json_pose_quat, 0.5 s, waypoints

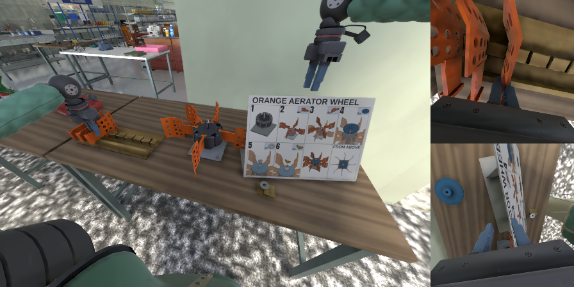R 709 -146 299, -14 -4 -99, -96 -25 15, 40. L 497 711 68, 0 0 -100, 0 -100 0, 7. Base. Camera 139 28 475, 72 21 -66, 28 -96 0
{"right": {"position": [0.709, -0.146, 0.299], "rotation": [0.060, 0.788, -0.611, -0.045], "gripper": 0.040}, "left": {"position": [0.497, 0.711, 0.068], "rotation": [0.002, -1.000, 0.000, 0.001], "gripper": 0.007}, "base": [0.000, 0.000, 0.000]}

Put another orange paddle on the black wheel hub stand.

{"right": {"gripper": 0.039}, "left": {"position": [0.498, 0.711, 0.097], "rotation": [0.001, -1.000, -0.007, 0.000], "gripper": 0.000}}
